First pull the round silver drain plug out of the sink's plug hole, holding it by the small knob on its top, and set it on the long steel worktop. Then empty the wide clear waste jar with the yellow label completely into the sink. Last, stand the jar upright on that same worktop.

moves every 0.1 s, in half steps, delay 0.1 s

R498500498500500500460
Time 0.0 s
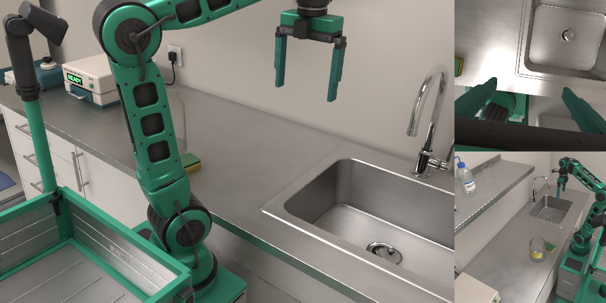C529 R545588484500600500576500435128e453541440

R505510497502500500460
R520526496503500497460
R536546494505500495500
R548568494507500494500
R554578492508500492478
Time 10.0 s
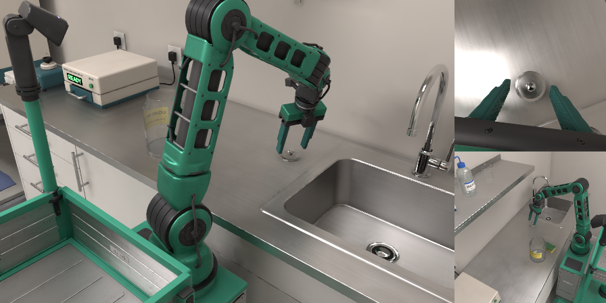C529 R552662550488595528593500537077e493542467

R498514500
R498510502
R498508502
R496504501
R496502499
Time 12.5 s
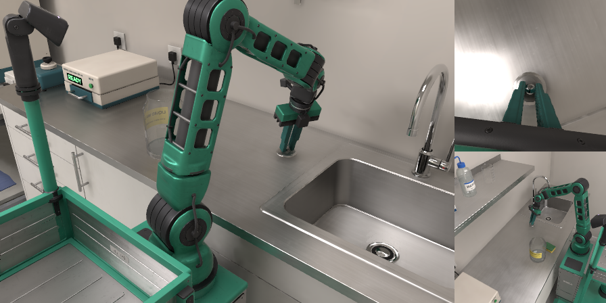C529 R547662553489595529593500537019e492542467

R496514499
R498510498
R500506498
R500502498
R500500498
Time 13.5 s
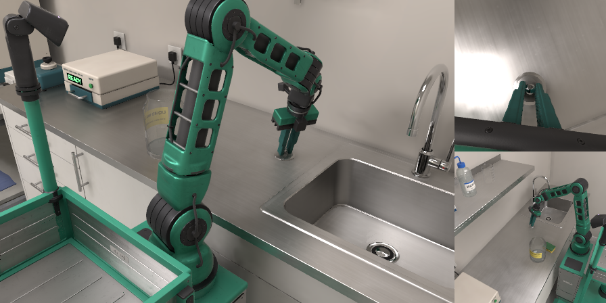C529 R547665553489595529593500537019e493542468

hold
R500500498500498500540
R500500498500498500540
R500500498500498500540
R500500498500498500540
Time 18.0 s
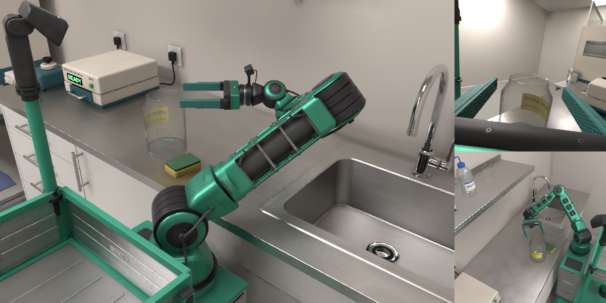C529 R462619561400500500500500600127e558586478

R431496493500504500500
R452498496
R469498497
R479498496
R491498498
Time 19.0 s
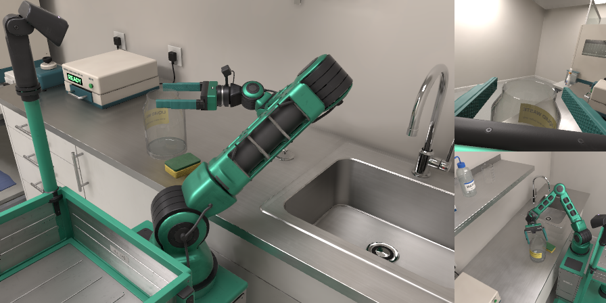C529 R449619561400500501501500600127e552580481

hold
R499498496500500500460
R497498497500500500490
R498498498500500500490
R498498498500500500490
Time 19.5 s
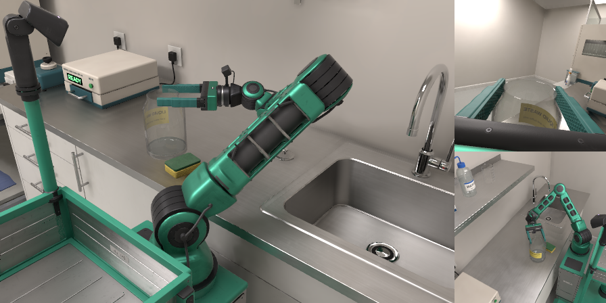C529 R449619561400500501501500600097e552580481

hold
hold
hold
hold
R498478498
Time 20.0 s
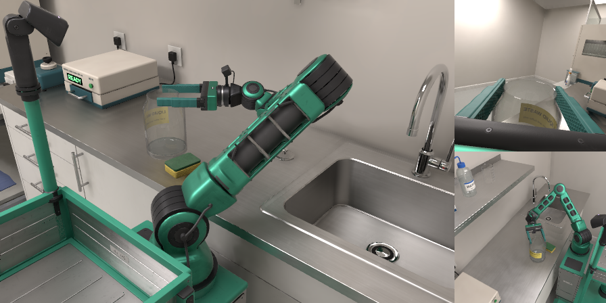C529 R449619561400500501501500600097e552580481

R500456498498500500500
R501426494498500500500
R510406490496502501500
R534426470492508502500
R565458449486516503500
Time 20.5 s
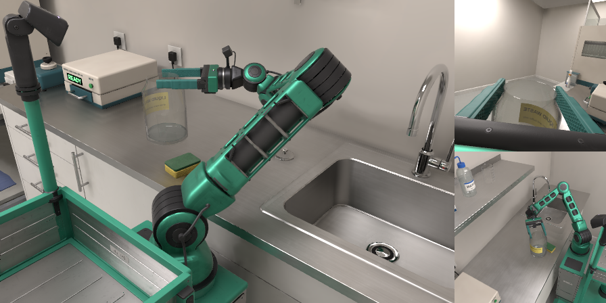C529 R453602558400501504504505600097e549573471

R579482438482518504500e539520395
R580490435482518504500e548538391
R586492434483518506500e534534394
R582494435482518504500e529538398
R584494437483518506500e532552395
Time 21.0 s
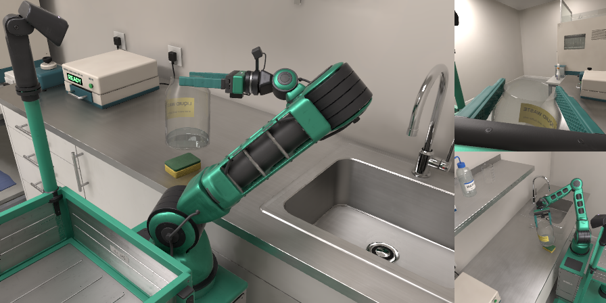C529 R475600541403501522522524595097e551574435

R584494437483518506500e522550403
R586494436483518506500
R584494437483518508500
R587494438484518510500e518568412
R587494440484518510500e520578414
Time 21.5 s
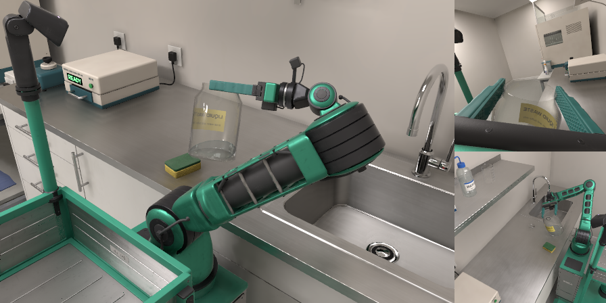C529 R498599524408501539536541584097e548583405

R591494437484520510500e510568424
R585496440484520510500
R588506444482522510500
R588516444478522511500
R585522447478524513500
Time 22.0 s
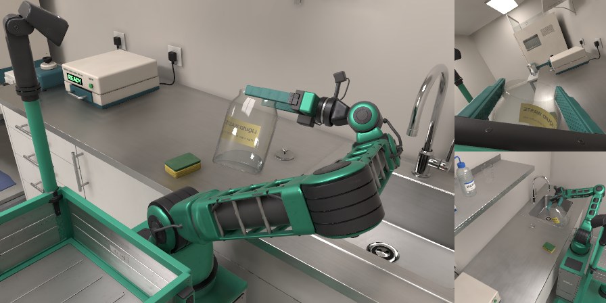C529 R523601507418502556546559566097e542596383

R587528448476526513500
R587530450476526513500
R589530448476526513500
R585530451477526515500
R587532450477526517500
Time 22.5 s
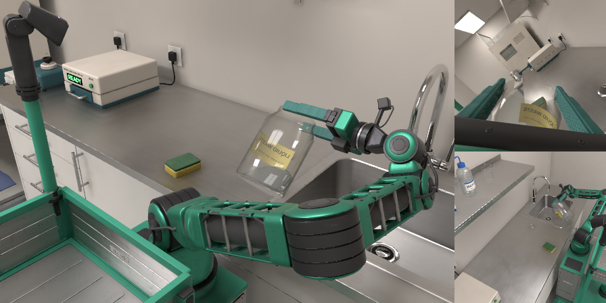C529 R547609493433507574551577539097e533603370

R588532452477526517500
R586530453477526517500
R584530453479526517500
R581536458477526517500
R563542470476524520500
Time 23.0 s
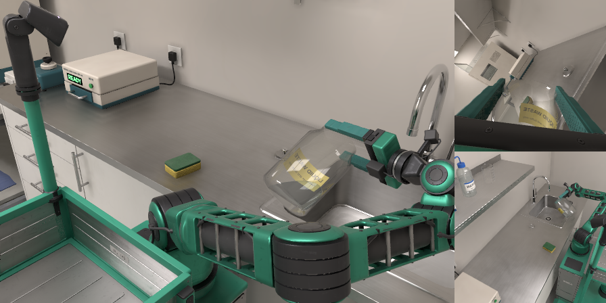C529 R571619479451514586544589510097e528607364

R542546485474520520500
R533550491472518522500
R531552493472516522500
R529552492472516522500
R525548493474516522500
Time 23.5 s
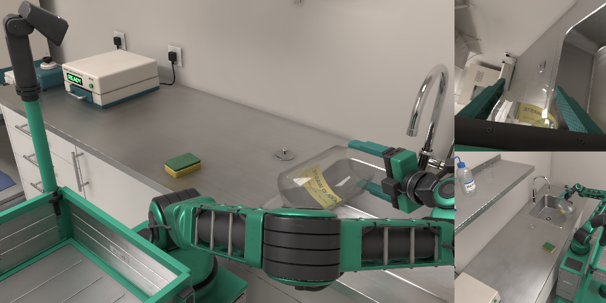C529 R581633476462527588525595482097e524597367

R519538494478516521500
R516526499480514521500
R512516499480510521500
R508512500480510521500
R508510500482510522500
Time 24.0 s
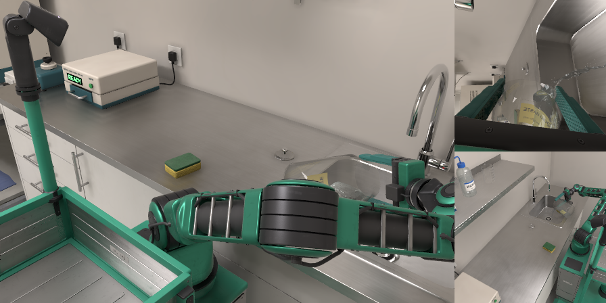C529 R586641476467537587504592462097e523590372

R508508500484510522500
R508508500484510522500
R508508500487512523500
R508506498491510524500
R508504498493510524500
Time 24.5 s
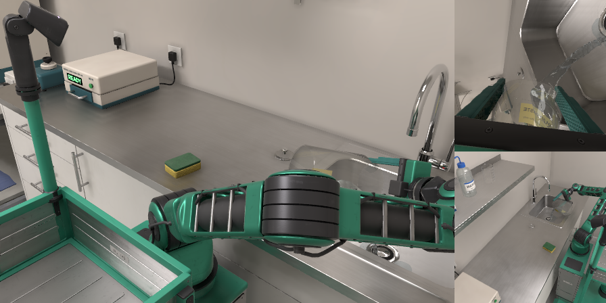C529 R589644477467541585480585451097e525591373

R508504498495510524500
R508504498495510526500
R508506498496512528500
R508508498498512527500
R509510496499512531500
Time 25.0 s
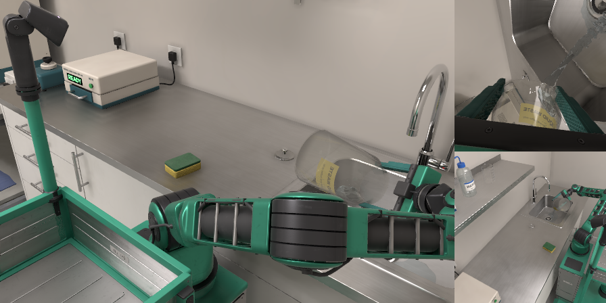C529 R591647477466536587455575451097e528598369

R511510495497510533500
R507508496498508527500
R505508497499508523500
R503504495499506516500
R501502496500504510500
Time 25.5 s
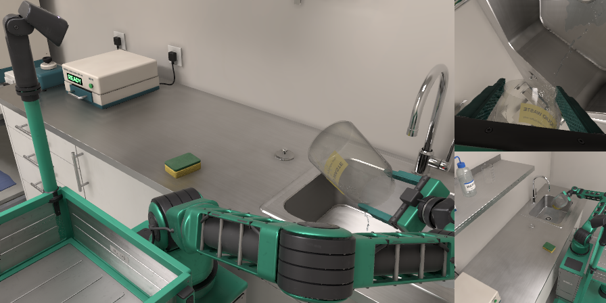C529 R594650476465529589435560455097e531608365

R500498498499502506500
hold
hold
hold
hold
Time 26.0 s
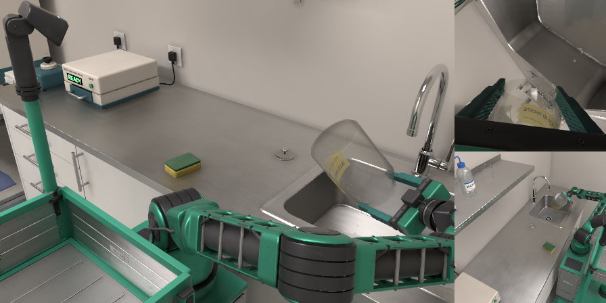C529 R594650476465529589433559455097e531609365

R496494499503496493500
R494488499503494485500
R492482500501492477500
R488480501501488469500
R486480501503486467500
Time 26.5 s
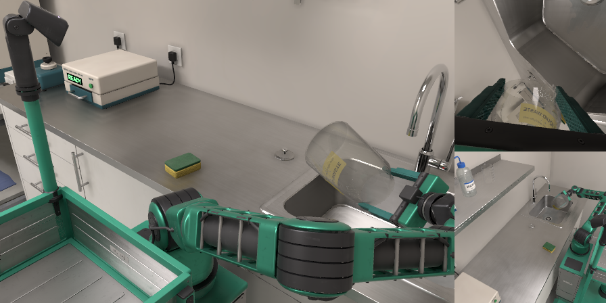C529 R592647477465534587448570451097e530602368

R485480499505486468500
R485478497506484470500
R485480497506484470500
R485482497508484470500
R485484497510484471500
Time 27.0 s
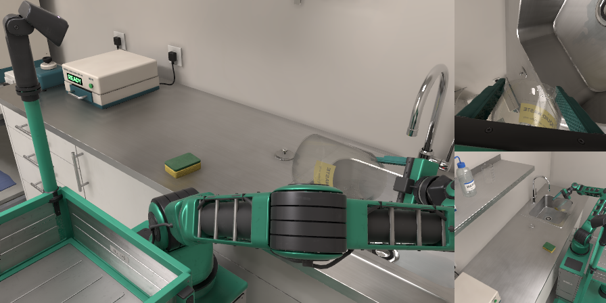C529 R589642477464541584480584450097e527592372

R487484495510482471500
R487484495510482471500
R485484495511482473500
R483482496512482473500
R479474498515482474500
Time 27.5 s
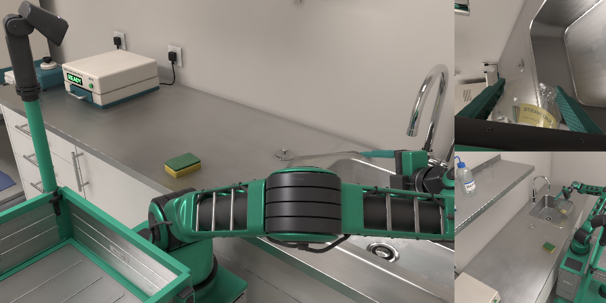C529 R585638476462544582513590458097e525588375

R474468502515480476500
R472466502515478476500
R472466502517480476500
R472464502518480478500
R474464502518478480500
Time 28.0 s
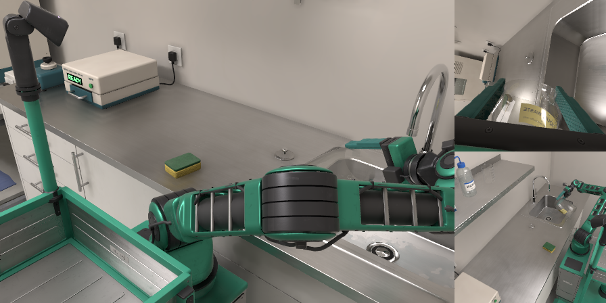C529 R578630477457542580542588477097e524588374

R474466502520478479500
R472466502522480479500
R461466510522480479500
R451470519520478481500
R444470524523478483500
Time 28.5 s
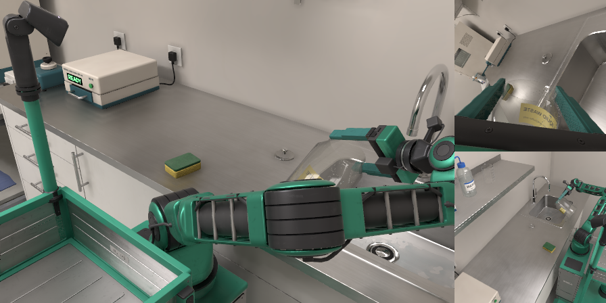C529 R569621481450536578562578504097e526592372

R442470527523478483500
R441470529523478483500
R441470531525480484500e522490526
R443470529526480486500e524504515
R443472529525480484500e528508514
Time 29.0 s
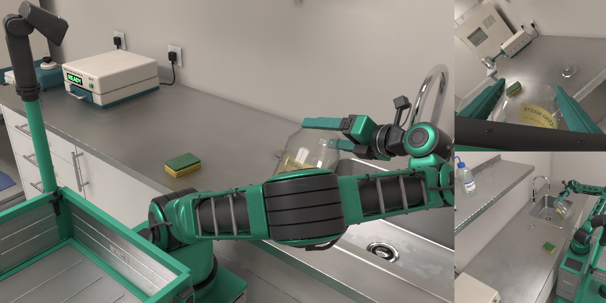C529 R553614490440528575571562534097e526590374

R443472531528480486500e529500522
R442472533528482488500e532492532
R440478536528482488500e531486538
R437486540530482487500e532484542
R434494543528484490500e533482546
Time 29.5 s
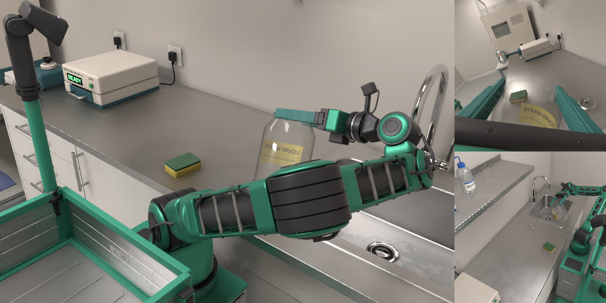C529 R537608500430517569570539560097e528586379

R429500548529484492500
R425504551531484491500
R425506551531486491500
R424506553531486491500
R429510552529488494500
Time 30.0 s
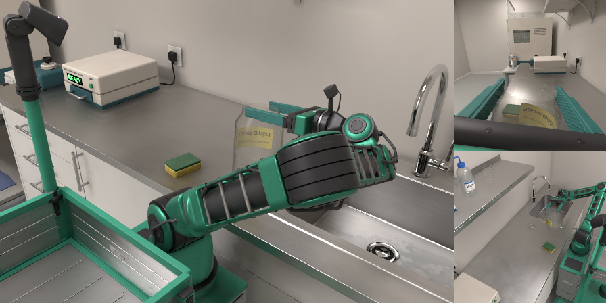C529 R517610516421504562562512578097e534580390

R449522538521492495500
R470534521512496497500
R485532507
R492524502502500500500
R496514499
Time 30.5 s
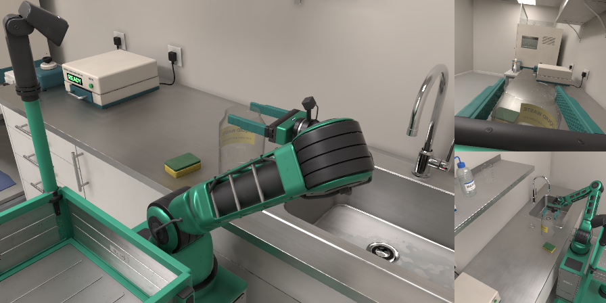C529 R509617522419499559559501581097e541581398

R498506498
R498502498
R498498498500500498500
hold
R499498496
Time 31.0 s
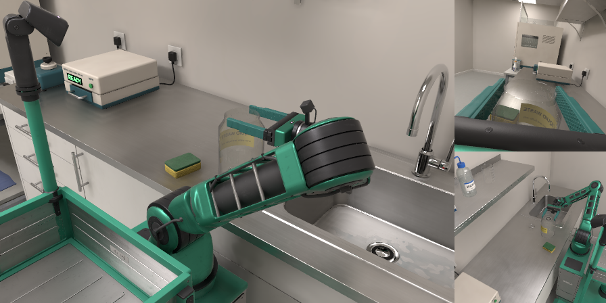C529 R509619523419500559559500581097e541580398

hold
hold
hold
hold
R498502498
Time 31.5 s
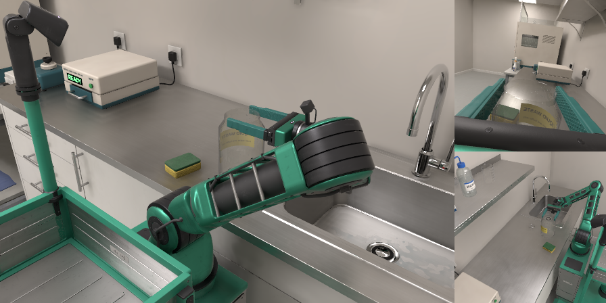C529 R509619523419500559559500581097e541580398

R497506497
R500498498
hold
hold
hold
